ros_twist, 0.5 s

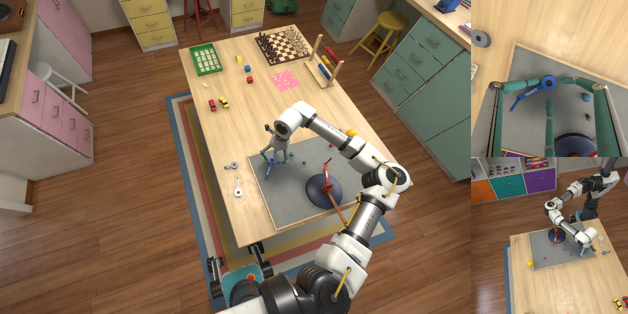R 588 -324 58, -1 0 -100, -15 -99 0, 54, tips 0 -33 200, 29 16 200, -29 17 200. Base. Camera 265 -27 925, 40 -12 -91, -31 -95 -1

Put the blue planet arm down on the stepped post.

twist: {linear: {x: -0.002, y: 0.001, z: -0.027}, angular: {x: 0.00, y: 0.00, z: 0.00}}
gripper: {position: 0.053}
thumb: {thumb_x: 0.000, thumb_y: 0.000, thumb_z: 0.000}
index: {index_x: 0.000, index_y: 0.000, index_z: 0.000}
middle: {middle_x: 0.000, middle_y: 0.000, middle_z: 0.000}
cmd_vel: {linear: {x: 0.000, y: 0.000}, angular: {z: 0.000}}
